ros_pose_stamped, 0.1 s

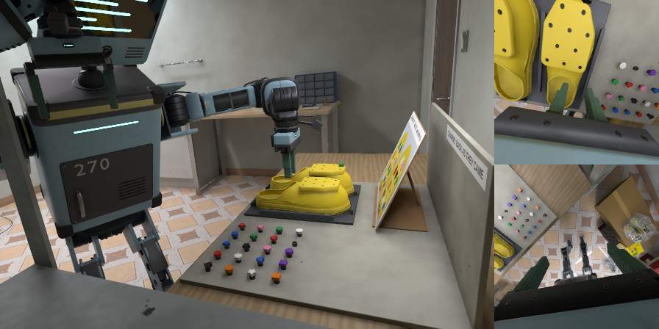R 418 -107 408, 0 0 -100, 0 -100 0, 110. L 447 402 148, 1 0 -100, 48 -88 0, 32. Base. Camera 1091 -239 440, -77 58 -28, 62 78 -10
right_pose: {position: {x: 0.4185, y: -0.1066, z: 0.4076}, orientation: {x: 1.000, y: 0.000, z: 0.001, w: 0.000}}
right_gripper: {position: 0.1100}
left_pose: {position: {x: 0.4468, y: 0.4015, z: 0.1481}, orientation: {x: -0.969, y: -0.248, z: -0.006, w: 0.000}}
left_gripper: {position: 0.0320}
base: {forward: 0.0000, left: 0.0000, turn_left: 0.000}

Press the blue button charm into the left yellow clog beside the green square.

right_pose: {position: {x: 0.4187, y: -0.1067, z: 0.4075}, orientation: {x: 1.000, y: 0.000, z: 0.001, w: 0.000}}
left_pose: {position: {x: 0.4438, y: 0.3454, z: 0.1395}, orientation: {x: -0.969, y: -0.248, z: -0.005, w: -0.002}}
